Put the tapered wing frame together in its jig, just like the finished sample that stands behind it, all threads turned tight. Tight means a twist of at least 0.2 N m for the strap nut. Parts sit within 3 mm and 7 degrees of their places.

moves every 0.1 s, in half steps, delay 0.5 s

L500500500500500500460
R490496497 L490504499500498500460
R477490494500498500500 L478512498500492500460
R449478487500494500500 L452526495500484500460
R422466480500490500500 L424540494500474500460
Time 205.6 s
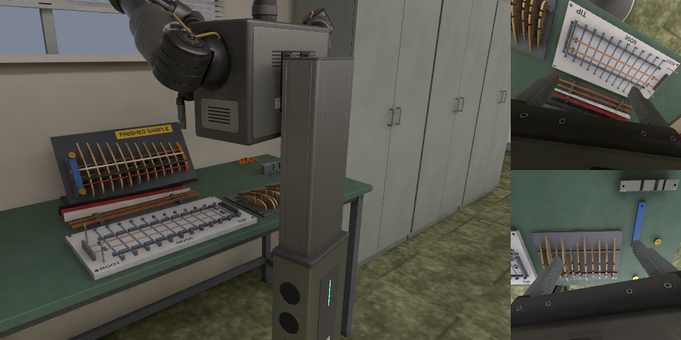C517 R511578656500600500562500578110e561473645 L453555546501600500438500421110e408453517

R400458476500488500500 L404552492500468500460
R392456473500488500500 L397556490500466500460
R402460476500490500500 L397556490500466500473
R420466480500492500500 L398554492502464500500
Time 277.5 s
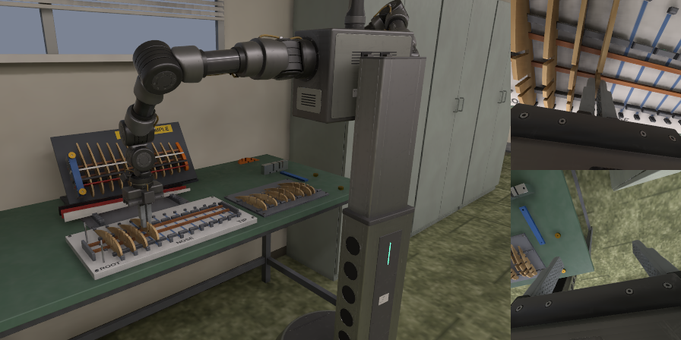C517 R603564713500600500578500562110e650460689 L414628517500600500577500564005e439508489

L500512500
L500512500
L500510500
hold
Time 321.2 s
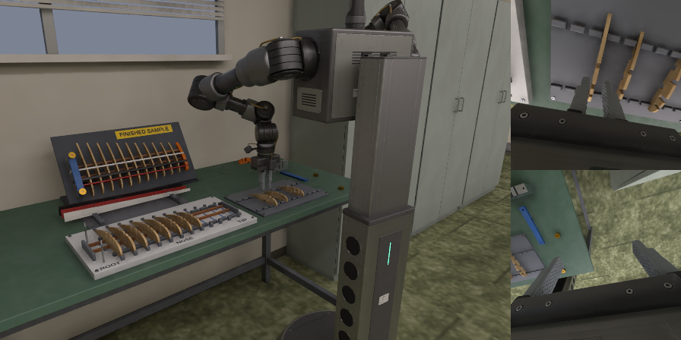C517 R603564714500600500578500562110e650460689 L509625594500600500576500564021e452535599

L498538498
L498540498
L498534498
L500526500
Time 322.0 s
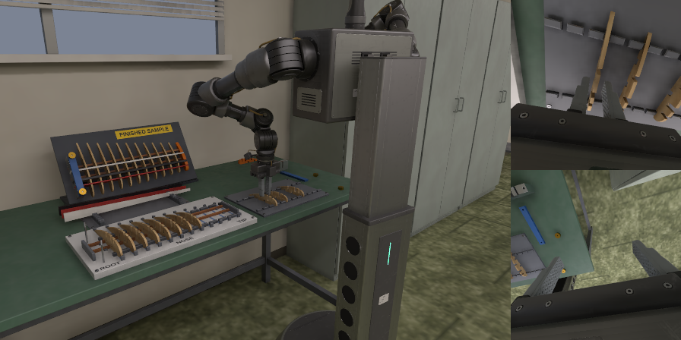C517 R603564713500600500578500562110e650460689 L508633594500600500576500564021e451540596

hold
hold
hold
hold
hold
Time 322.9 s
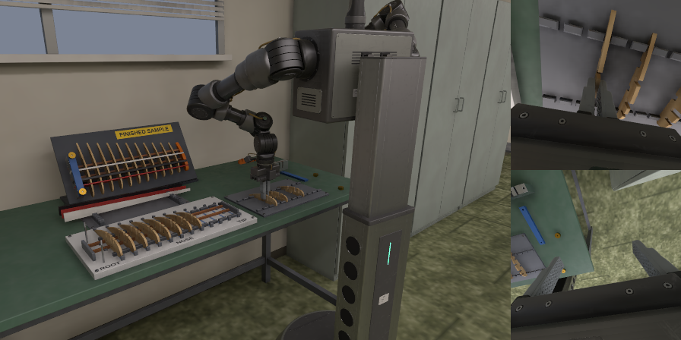C517 R603564713500600500578500562110e650460689 L508635594500600500577500564005e451542594

L481460486
L461458468
L435468447e435462431
L417480431
L405488422
L406490420
L406490420
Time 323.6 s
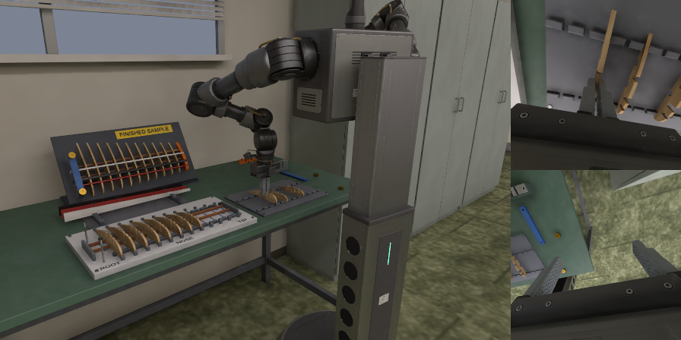C517 R603564714500600500578500562110e650460689 L507630593500600500577500564005e450539594

L407490422
L407494422e480448319
L405500422498500500500
L407500424
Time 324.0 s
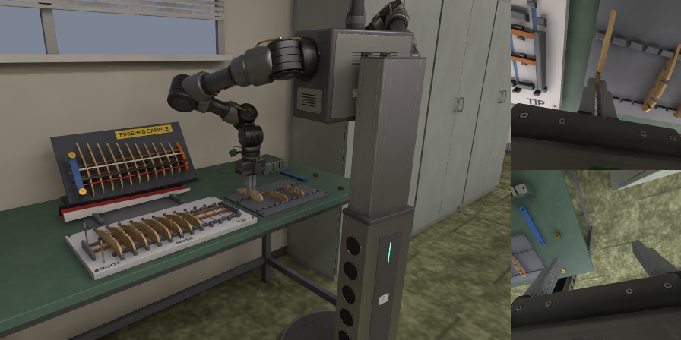C517 R603564714500600500578500562110e650460689 L492625581500600500577500564005e435532574

L409502424
L422510434
L441520450
L465526472
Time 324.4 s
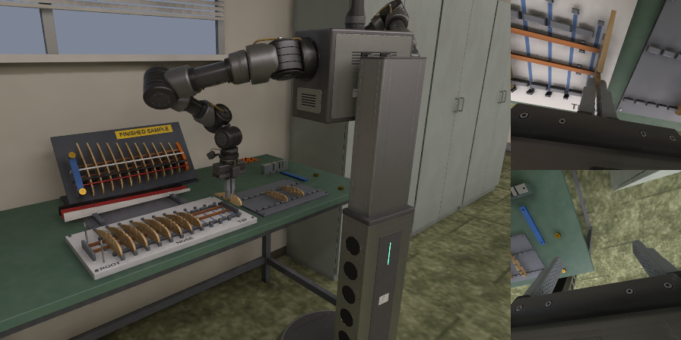C517 R603564713500600500578500562110e650460689 L474624565500600500576500564005e426524537

L487524489
L498516500
hold
hold
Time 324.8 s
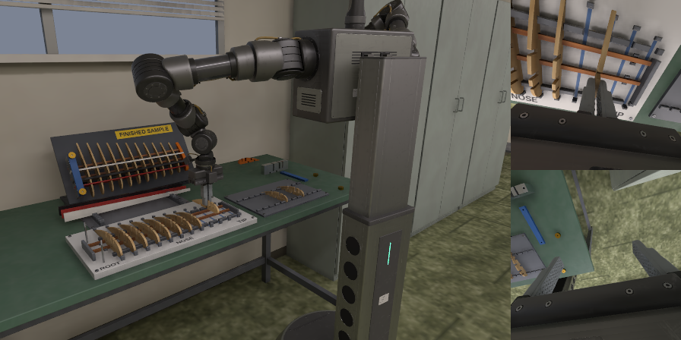C517 R603564713500600500578500562110e650460689 L456625551501600500576500565005e430515510

hold
hold
L500504500
L500508500
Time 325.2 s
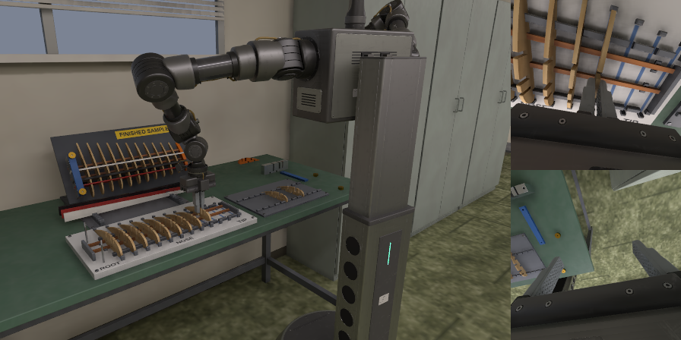C517 R603564713500600500578500562110e650460689 L451629547500600500577500564005e431516507

L502512500
L502512500
L500512498
L500514500
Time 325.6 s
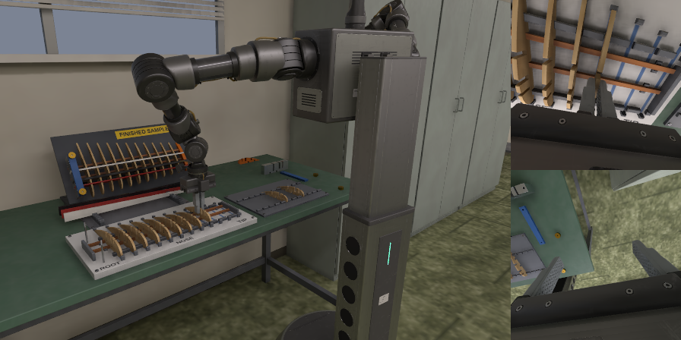C517 R603564713500600500578500562110e650460689 L451629547500600500577500564005e431516508

hold
L500508500
hold
hold
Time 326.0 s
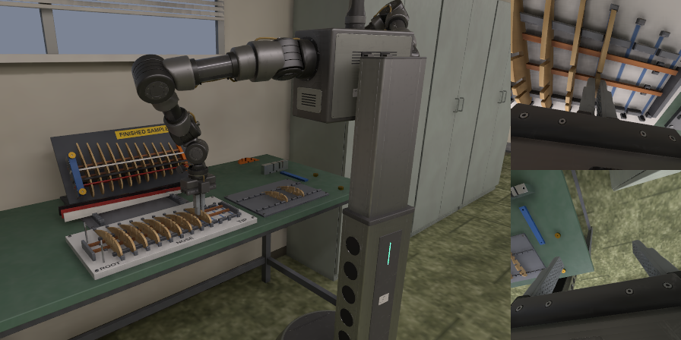C517 R603564713500600500578500562110e650460689 L451631547499600500576500564005e431517508

hold
L500504500502500500513
hold
hold
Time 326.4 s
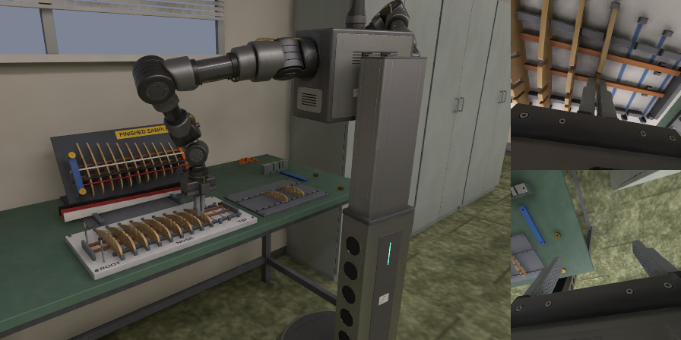C517 R603564713500600500578500562110e650460689 L451632547500600499576500564005e430517509

hold
L500492500
L500478500
L506462505
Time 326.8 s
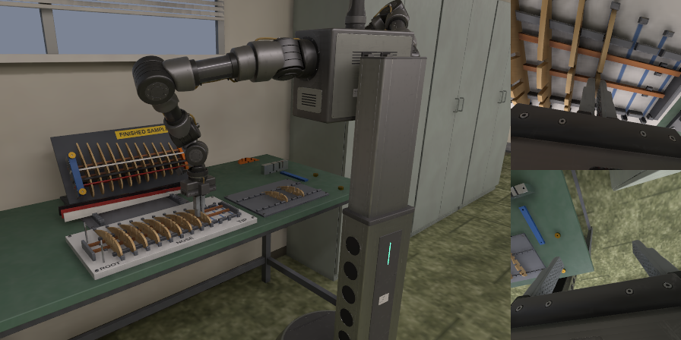C517 R603564713500600500578500562110e650460689 L451632547501600499577500564005e430518510

L515452514
L537460532
L565480555e478518576
L585496573e472534622
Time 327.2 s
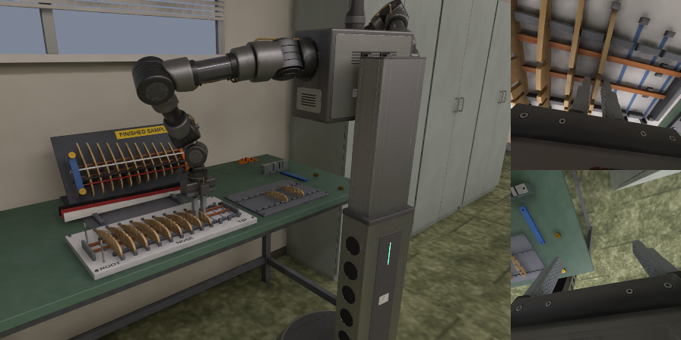C517 R603564713500600500578500562110e650460689 L451633547501600500577500564018e430518509

L590502582e479544651
L594502582500500500500e493548668
L594502580
L593500578
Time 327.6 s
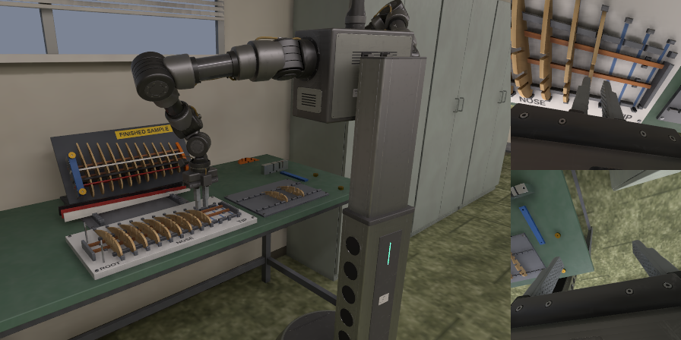C517 R603564713500600500578500562110e650460689 L455625550500600500576500565018e430515508

L596500580
L596502580
L594502580e581522675
L595502578
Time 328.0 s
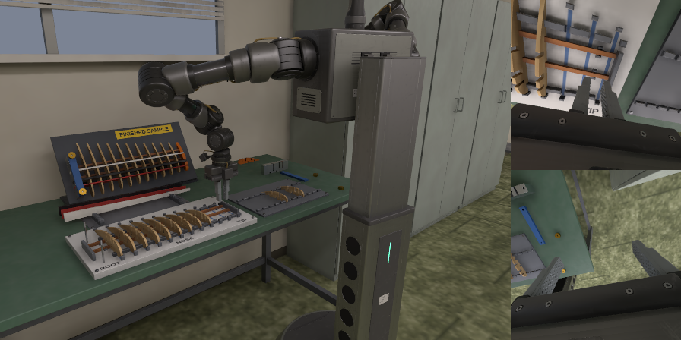C517 R603564714500600500578500562110e650460689 L472624565501600500577500564018e426523536

L595500578
L595500578
L593500578
L593500578e603496593
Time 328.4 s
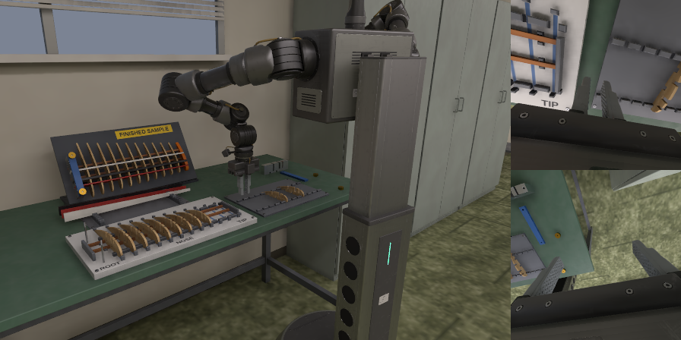C517 R603564713500600500578500562110e650460689 L491625581501600500577499564018e434531572

L593500578e605476591
L585500573502500500500e597476574
L574500562e581486552
L556500546
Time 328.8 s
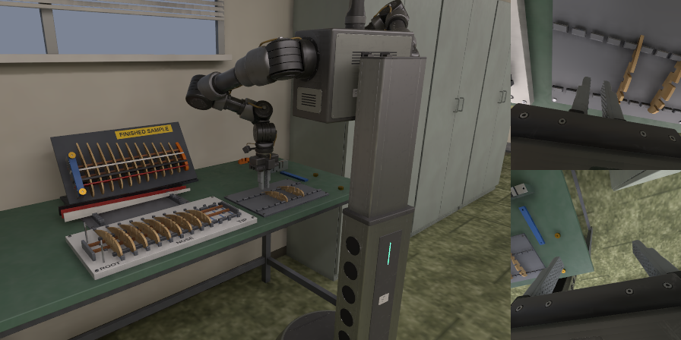C517 R603564714500600500578500562110e649460689 L510625596501600499577500564018e453534600

L537500530
L518500516
hold
L502500502
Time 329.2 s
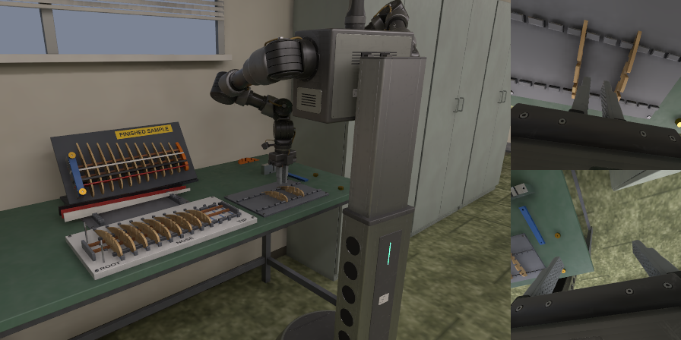C517 R603564714500600500578500562110e649460689 L528625612500600500577500564018e473531618

hold
hold
L500514496
L503528492
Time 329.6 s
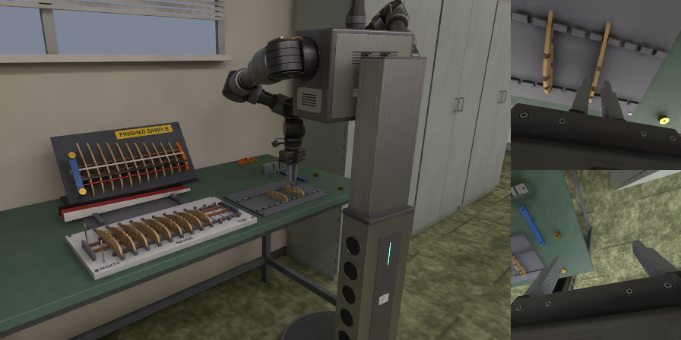C517 R603564713500600500578500562110e650460689 L537625619500600500576500564018e482531623

L503538492
L500540496
L500534498
L500526498
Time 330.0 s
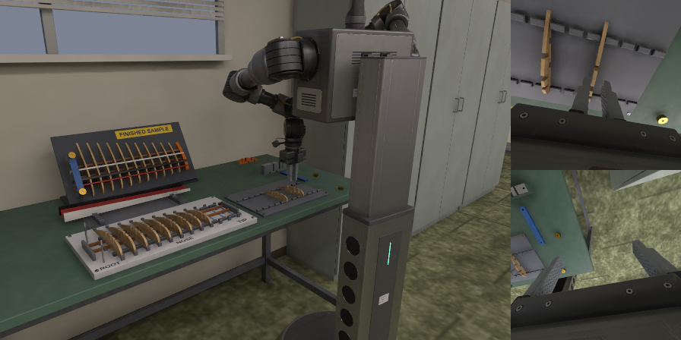C517 R603564713500600500578500562110e650460689 L537625619500600500576500564018e482531623

L500514500
hold
L500500500500500500500
L500500500500500500482
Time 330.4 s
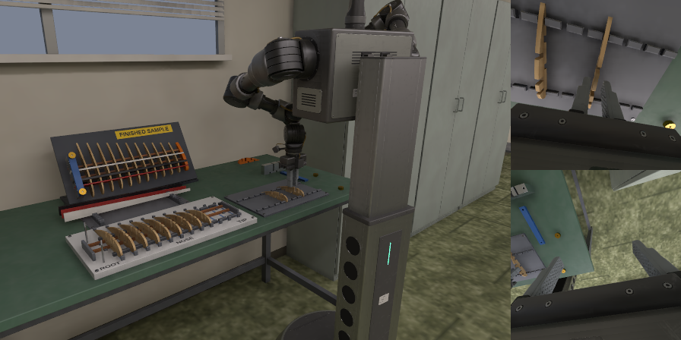C517 R603564713500600500578500562110e650460689 L537632618500600500576500564018e483536621

hold
hold
hold
hold
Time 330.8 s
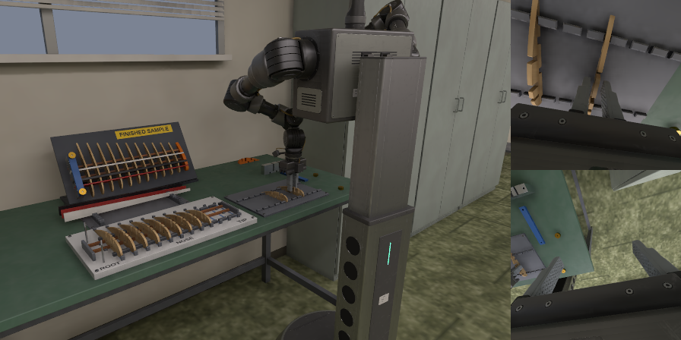C517 R603564713500600500578500562110e650460689 L537635618500600500577500564018e483539620

hold
L500486500
L498472498
L487458489
